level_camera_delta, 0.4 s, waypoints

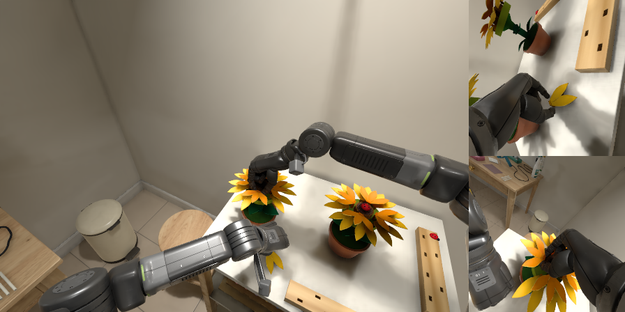R 70 475 421, -9 99 -11, -89 -3 45, 3, tips 15 34 124, 16 59 125, 6 44 72, -10 41 64, -21 39 58. L 106 637 331, -7 96 28, -94 3 -33, 13, tips 15 -27 125, 15 -66 126, 6 -44 74, -10 -41 66, -22 -39 59. Base. Head -16 39. Camera 1464, 0 64 77, 100 0 0

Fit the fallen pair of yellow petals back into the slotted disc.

R499492500499500500498t500502499i500498499m500500501r500500500l500500500 L500500500500500500501t500500500i500500500m500500500r500500500l500500499
